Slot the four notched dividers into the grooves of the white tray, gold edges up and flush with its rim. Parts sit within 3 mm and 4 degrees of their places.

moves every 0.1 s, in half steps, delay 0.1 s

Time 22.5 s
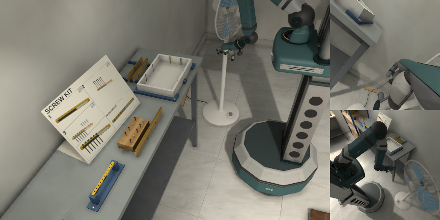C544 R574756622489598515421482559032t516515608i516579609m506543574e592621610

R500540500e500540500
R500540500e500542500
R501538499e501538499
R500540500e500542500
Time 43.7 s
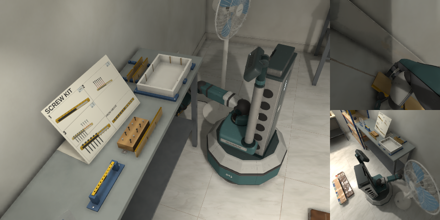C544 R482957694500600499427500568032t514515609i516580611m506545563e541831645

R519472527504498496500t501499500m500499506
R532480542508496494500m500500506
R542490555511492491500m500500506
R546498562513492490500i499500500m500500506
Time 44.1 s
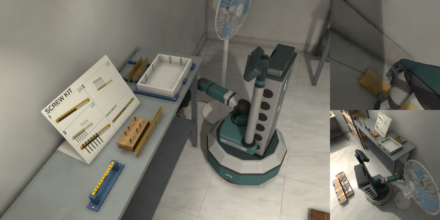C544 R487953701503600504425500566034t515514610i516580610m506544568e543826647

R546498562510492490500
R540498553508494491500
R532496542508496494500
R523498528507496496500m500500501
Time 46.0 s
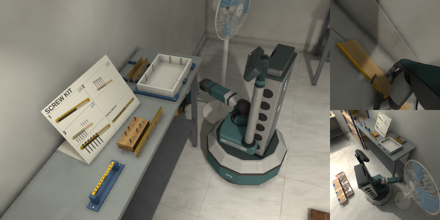C544 R499958716511598515421500561033t515514610i515580610m506544574e551834654

hold
Ri500501501
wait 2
R501506499t501504497i501496498
hold
R501508499t501504497
Rt501504499i501497499
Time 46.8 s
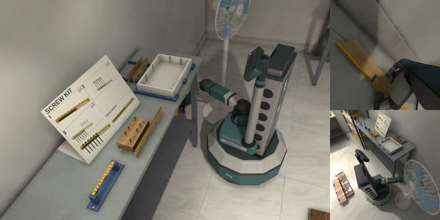C544 R499958716511598515421500561029t516516608i516577609m506544574e551834654

R501506499t500501499i500499499
Rt500504499i500496499m500500499
R501506499m500500498
R501506499m500500497
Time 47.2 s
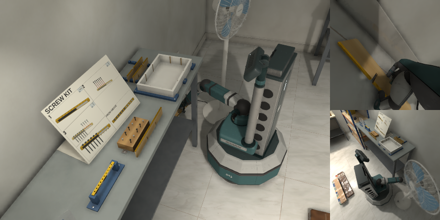C544 R499959717511598515421500561027t516518606i516576607m506544574e551835654

Rm500500497
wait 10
R501500499
R501494499
R501490501
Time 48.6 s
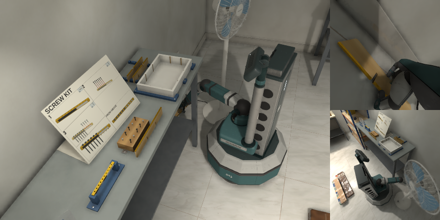C544 R499959716511598515421500561027t516519606i516576607m506544571e551835654

R500488503
R500484500t500504499i501494498m500500499
R500478500
R499474501t500505499i501493498m500500498
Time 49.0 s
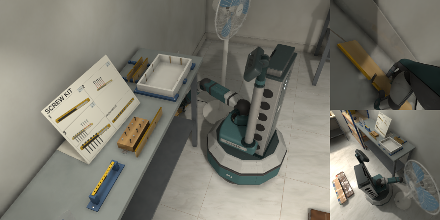C544 R499956716512598515421500561027t516519606i516576608m506544570e551832654

R500472500
R500468500t500507498i501492498m500500498
R500470500
R500472500t500508498i501491498
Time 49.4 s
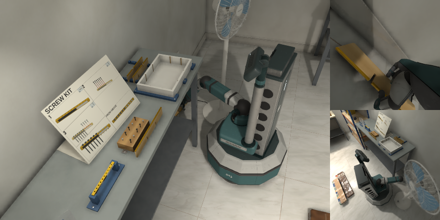C544 R499950716511598515421500561027t516518607i516576608m506544568e551826654

R500478500
R500486500t501509498i502489497m500500499
R500492500
Rt501511497i502488496m500500498
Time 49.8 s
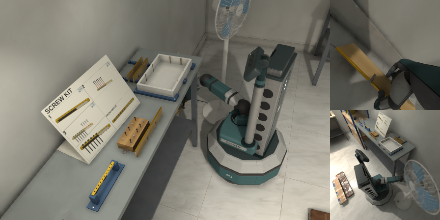C544 R499946716511598515421500561026t516519607i516576608m506544567e551822653

hold
Rt500513496i502487495
hold
Rt500514496i502486495m500501499
hold
R501498499t500515495i502485494m500501498
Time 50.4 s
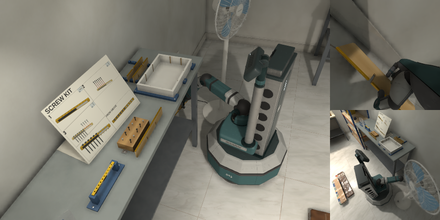C544 R499945716511598515421500561027t517519607i517576608m506544565e551822653

R507492493
R514484486500502500500
R524474476499504501500
R532464467499504501500
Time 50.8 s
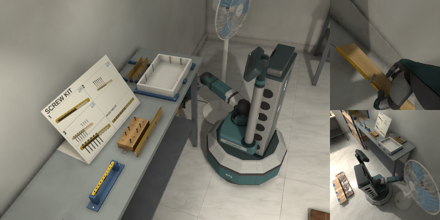C544 R501943714511598514421500561027t517519607i517576608m506545564e551819653

R542454457499504501500
R549448450496506501500
R553446446496506501500
R555448444496506501500
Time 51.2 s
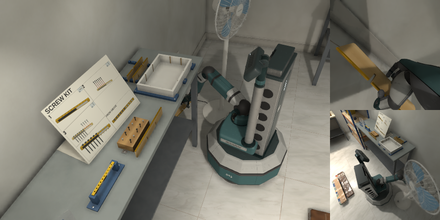C544 R511932704510599513423499564027t517519607i517576608m506545564e554804651

R556452443496506501500
R557456441496506501500
R560460439496506501500
R560464439496508501500
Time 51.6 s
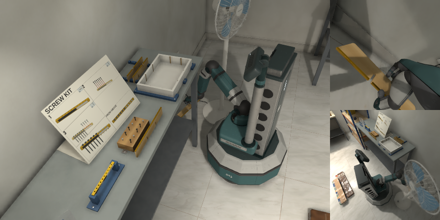C544 R523922691509599511426499568027t517519607i517576608m506545564e559789646

R562470437496508501500
R563472436496508501500
R563474436497508500500
R563478439497506500500
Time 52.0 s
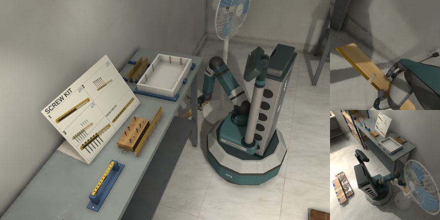C544 R536915677507599508431499572027t517519607i517576608m506545564e565778641

R552482447497506500500
R541486459497506500500
R528492471
R517494483
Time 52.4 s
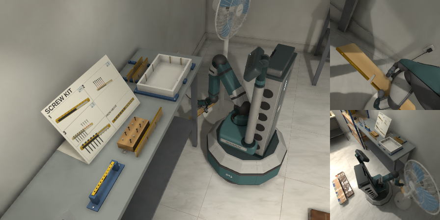C544 R546912666507600506434500575027t517519607i517576608m506545564e569772637

R508498494
R504500499
hold
hold
B499500500
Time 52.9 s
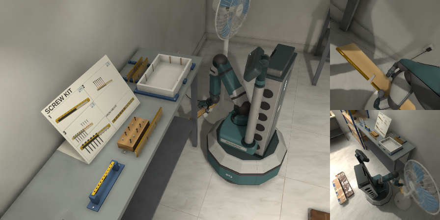C544 R548911665507600506434501575027t517519607i517576608m506545564e570771636

B493500500
B481500500
R500498500 B468500499
B456500499
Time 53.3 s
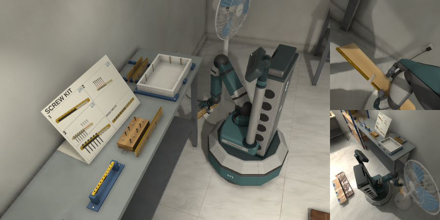C544 R551912663508600506434501575027t517519607i517576608m506545564e573771634

B447500499
B441500500
B438500499
B438500499
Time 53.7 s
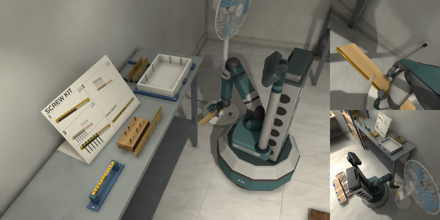C544 R570911651508600506434501575027t517519607i517576608m506545564e592771623

B442500499
B449500500
B459500500
B471500500
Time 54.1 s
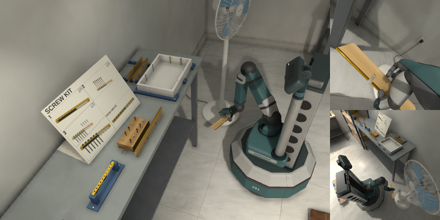C544 R591911638507600506434501575027t517519607i517576608m506545564e613771609

B484500500
hold
hold
hold
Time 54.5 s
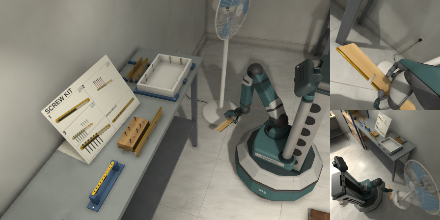C544 R598911633507600506434501575027t517519607i517576608m506545564e620771605

hold
hold
R500496500
R500490500e500490500
R500484500e499484501
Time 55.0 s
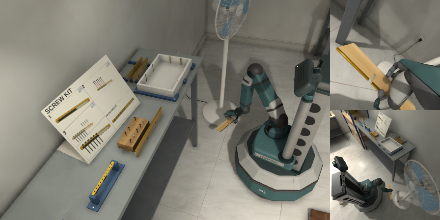C544 R597911633508600506434501575027t517519607i517576608m506545564e620770604

R500478500e499478501
R500472500e500472500
R500464500e500464500
R500458500e500460500
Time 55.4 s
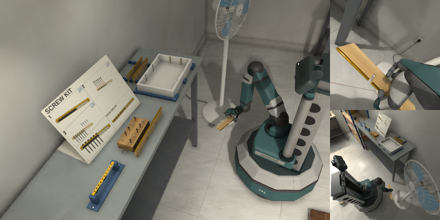C544 R597906633508600506434501575027t517519607i517576608m506545564e620766604

R500454500e501454499
R500450500e504450493
R500452500t499515495i503484494m500500499e504454493
R500456500e503456497
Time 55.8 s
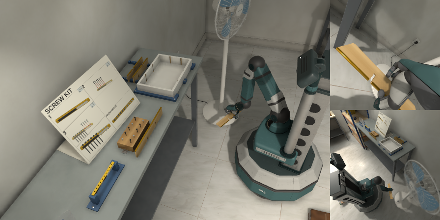C544 R597896633508600506434501575027t517519607i517576608m506545564e620756604

R500458500e500458500
R500460500e499460501
R500460500e499460501
R500458500e500460500
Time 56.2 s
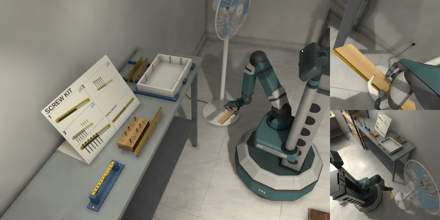C544 R597888633508600506434501575027t515519607i518576608m506545563e621746603

R500458500e500458500
R500456500e501458499
R500458500e500458500
R500458500e500458500
